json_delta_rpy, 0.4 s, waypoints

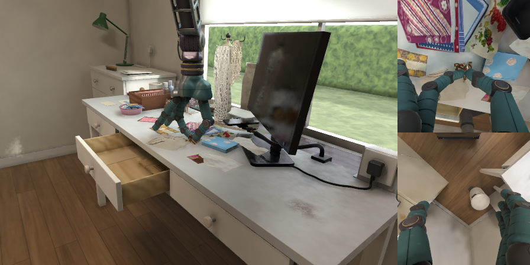R 750 65 984, 0 0 -100, 0 100 0, 202, tips 0 -119 232, 37 116 235, 0 116 235, -37 116 235. L 341 866 775, 3 -2 -100, 91 -42 3, 0, tips 0 18 229, 37 -159 211, 0 -10 228, -37 -159 211. Camera 505 -129 1145, -13 93 -34, 99 15 3

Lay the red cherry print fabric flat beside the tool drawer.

{"right": {"position": {"x": 0.1, "y": 0.5, "z": -0.2}}, "left": {"position": {"x": -4.4, "y": 0.0, "z": -1.5}, "rotation": {"roll": 0.3, "pitch": 1.1, "yaw": 0.1}, "thumb": {"thumb_x": 0.0, "thumb_y": -7.7, "thumb_z": -2.1}, "index": {"index_x": 0.0, "index_y": -4.0, "index_z": -4.0}, "middle": {"middle_x": 0.0, "middle_y": 10.2, "middle_z": -4.5}, "ring": {"ring_x": 0.0, "ring_y": -4.0, "ring_z": -4.0}}}
